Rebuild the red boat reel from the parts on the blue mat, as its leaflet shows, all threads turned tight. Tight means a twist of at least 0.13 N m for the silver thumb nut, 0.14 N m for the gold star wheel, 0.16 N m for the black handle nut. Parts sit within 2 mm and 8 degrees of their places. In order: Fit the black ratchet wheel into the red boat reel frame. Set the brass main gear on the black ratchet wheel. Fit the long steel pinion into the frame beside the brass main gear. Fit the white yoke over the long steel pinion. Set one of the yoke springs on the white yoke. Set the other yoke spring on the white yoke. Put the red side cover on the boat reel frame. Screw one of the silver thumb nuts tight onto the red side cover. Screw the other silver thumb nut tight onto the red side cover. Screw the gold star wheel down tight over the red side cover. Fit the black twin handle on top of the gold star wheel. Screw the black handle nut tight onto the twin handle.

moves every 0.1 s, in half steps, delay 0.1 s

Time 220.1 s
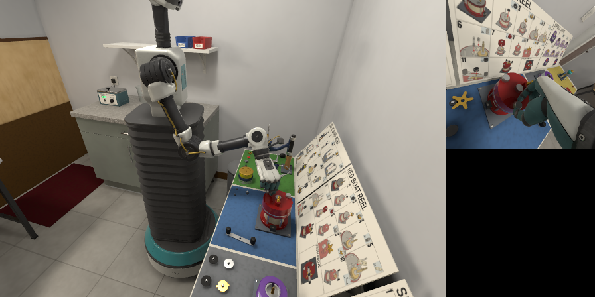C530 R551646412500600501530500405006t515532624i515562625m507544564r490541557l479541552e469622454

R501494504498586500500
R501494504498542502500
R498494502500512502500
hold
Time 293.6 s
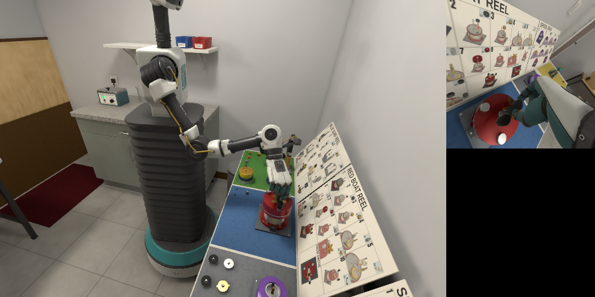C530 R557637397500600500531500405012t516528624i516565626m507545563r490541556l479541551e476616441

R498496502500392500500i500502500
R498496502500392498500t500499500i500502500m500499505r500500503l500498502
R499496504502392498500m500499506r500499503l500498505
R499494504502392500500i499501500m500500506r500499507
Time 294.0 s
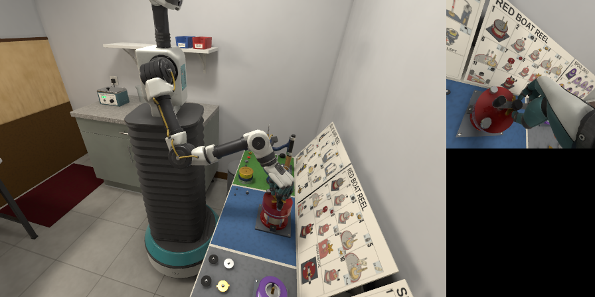C530 R557637396499600499587500451017t515525624i516568626m507545564r490541557l478540551e462616425

R500494502502394500500m500500506
R500496502502396500500m500499505l501500502
R500496502502396500500r500500502
R500494502502396500500m500500502r500500502l500500502
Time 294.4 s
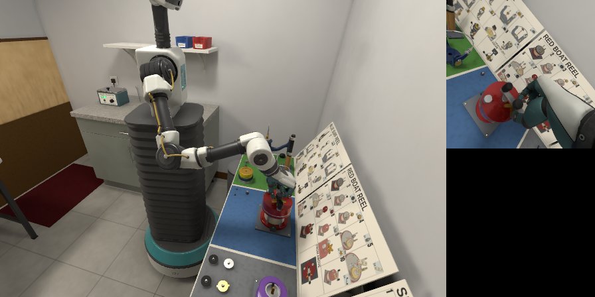C530 R557637396499600499598501522016t515525624i515569626m507544572r490540564l478539556e459606409

R500494502502400498500l500500502
R501494504504430497500
Rl500500502
R496496503500492500500
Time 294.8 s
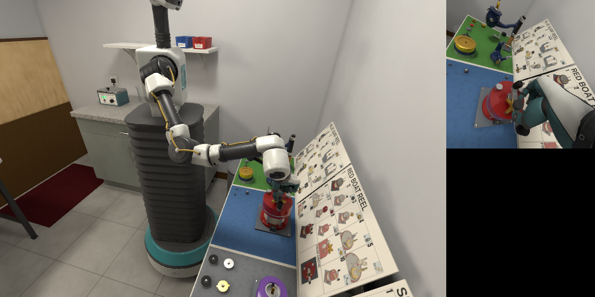C530 R557637397500600500564500577016t515525624i515569626m507544574r490540565l479539558e472598408

R496496503
hold
Rt500504500i500493499
hold
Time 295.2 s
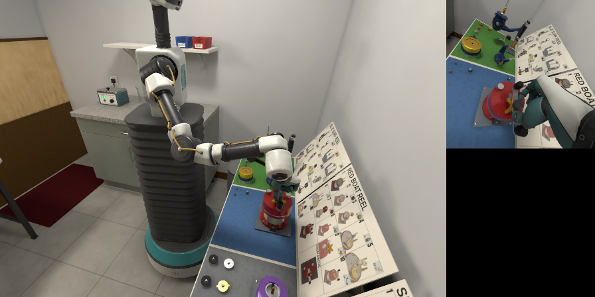C530 R557637397500600500561500579016t515525624i515569626m507544574r490540566l478539560e473598409

R498496502500504500500t500504500i500494500
R498496502498510500500t500504500i500501500
R496496501498526500500t501504499i501496499
R496498501500558500500t501509497i502489496m500500498r500500498l501501498
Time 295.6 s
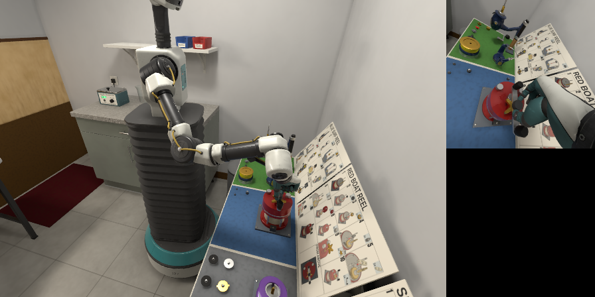C530 R557637397500600500564500577011t515528624i515566626m507544574r490540566l478539560e472598409

R496498501500588500500t502515495i503482494m500500497r500500497
R496496503500600500500l501500497
R497496505500602498500m500500497r500500497l501500497
R499496504498604498500m500500497r500500497
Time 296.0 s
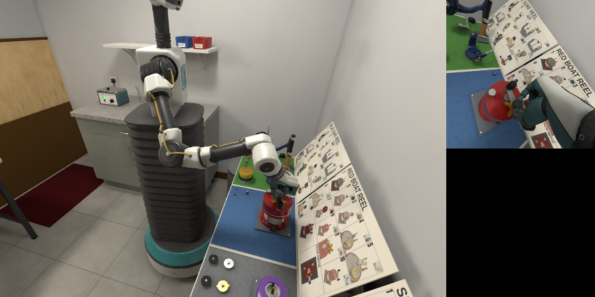C530 R557637396499600500594501535009t514530623i516565625m507544571r491540563l479540558e460604408

R498496502498608500500t503513496m500500497l500500498
R498496502500608500500m500500497r500500497l500500498
R498496502498608500500
R498496502498610500500m500500497r499501497l500501498
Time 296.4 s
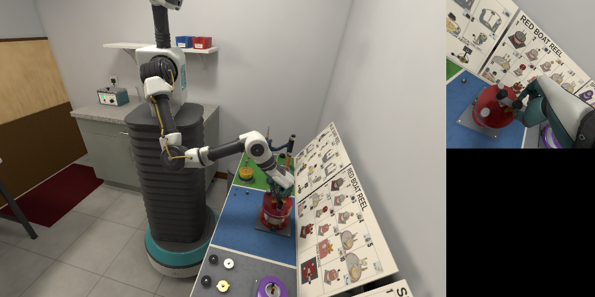C530 R557637397500600501593500463009t514530623i516564625m507544568r491540560l479539555e460614421

R499494504498610500500
R499494504498610500500t504515496m500500497l500501498
R499494504498600502500
R498494502498562502500m500501498r500501499l500501498
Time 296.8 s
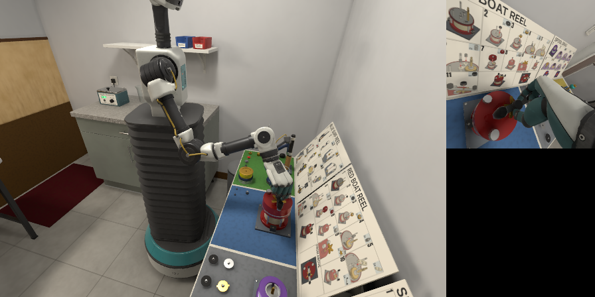C530 R557637397501600501542500409009t514530624i516564625m507544565r490541557l479541553e473617439

R498494502498524500500
R498494502
Rr500502499
hold
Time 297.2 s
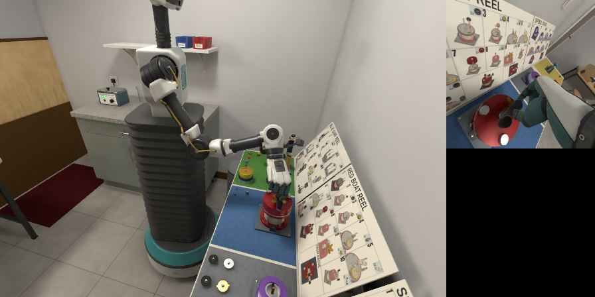C530 R557637397500600500516500401010t515529624i516564625m507545563r490542556l478541551e479614443

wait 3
R501494504
hold
hold
R499494504500494500500t503511497i501489497
R498494502500484500500t501503499i500497499
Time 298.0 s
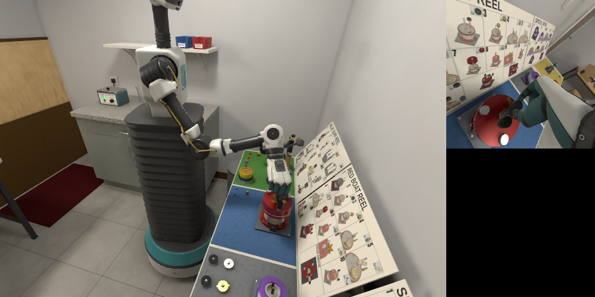C530 R557637397500600500516500401010t515529624i516564625m507545563r490543556l478542551e479614443

R498494502500450500500t500499500i500501500
R498494502500416500500t500497500i501502500
R498496502500396500500
R498496500500392500500
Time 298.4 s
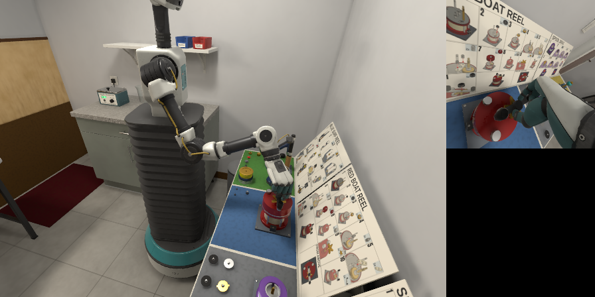C530 R557637397500600500555500416013t515527624i516566625m507545563r490543556l478542551e473617439

R498496500500392500500
R498496502502394500500t500499500i499501500m500499504r500499502l500499501
R498498502502392500500m500499506
R498498502502394500500i499502500m500498507r500498506l500499504
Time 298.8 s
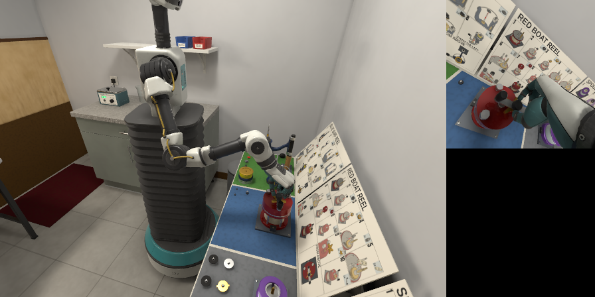C530 R557637397499600499597501476014t515526624i516567625m507544565r490543557l478541551e460614421

R498498502502394500500m499500506r500499504l501499504
R498496502502398500500t500499500m499500505r500497504l501499506
R498496500502398500500t500499501r500498503
R500494500502400500500m500500502r500499503l500500503
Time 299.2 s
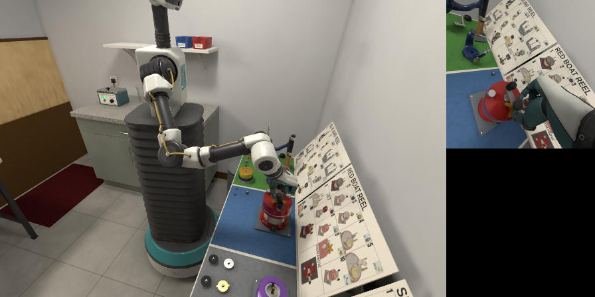C530 R557637397499600499588501547016t515526624i515569625m506543572r490540562l479539557e461604408

R501494504502430500500m500500502r500500502l500500502
R499494506502468500500r500500502
R496496503r500500502
Rr500501501
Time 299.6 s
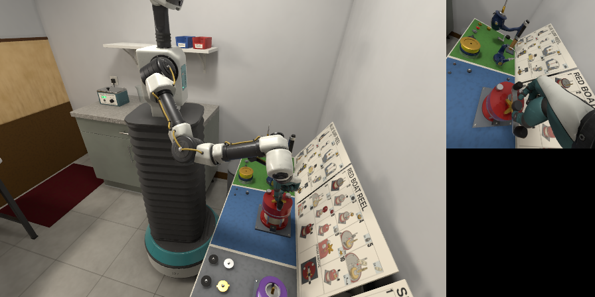C530 R557637397500600500562500579016t515525625i515569625m506543574r490539565l479539559e473598409

Rr500501501
hold
hold
R498500502
hold
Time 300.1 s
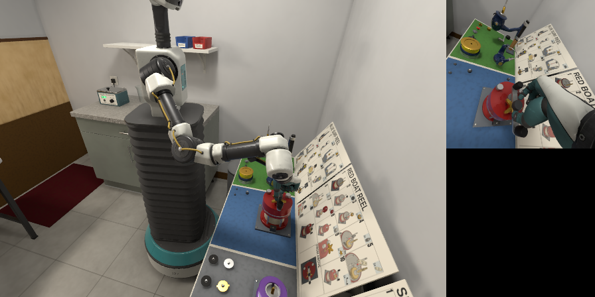C530 R557637397500600500562500578016t515525625i515569625m506543574r490540566l479539559e473598409

hold
hold
R498496502498500500500t501506500i500496500
hold
R498496502500506498500t500506500i500495500
